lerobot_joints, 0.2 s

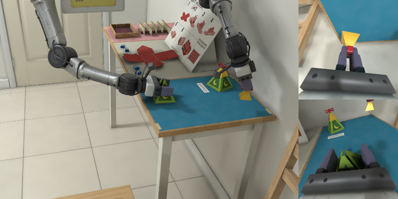R joints 35 -6 -56 61 106 -33 97, 506 242 51, 12 98 -13, 99 -12 0, 61. L joints 90 41 -121 54 82 -62 -91, 668 512 115, 15 38 -91, -93 37 0, 11. Torso joints 334. Camera 1683 -221 739, -82 26 -51, 28 96 4
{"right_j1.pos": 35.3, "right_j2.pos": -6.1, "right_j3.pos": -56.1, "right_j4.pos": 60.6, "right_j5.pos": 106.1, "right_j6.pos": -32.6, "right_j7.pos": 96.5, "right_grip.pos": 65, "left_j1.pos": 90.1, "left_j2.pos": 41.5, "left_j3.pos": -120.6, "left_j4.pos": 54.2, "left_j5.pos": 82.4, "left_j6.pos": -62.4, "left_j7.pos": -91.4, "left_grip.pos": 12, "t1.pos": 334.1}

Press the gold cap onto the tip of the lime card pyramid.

{"right_j1.pos": 35.2, "right_j2.pos": -5.9, "right_j3.pos": -56.2, "right_j4.pos": 60.9, "right_j5.pos": 106.0, "right_j6.pos": -32.5, "right_j7.pos": 96.8, "right_grip.pos": 57, "left_j1.pos": 96.7, "left_j2.pos": 46.2, "left_j3.pos": -121.5, "left_j4.pos": 68.3, "left_j5.pos": 78.9, "left_j6.pos": -64.8, "left_j7.pos": -90.6, "left_grip.pos": 7, "t1.pos": 333.4}
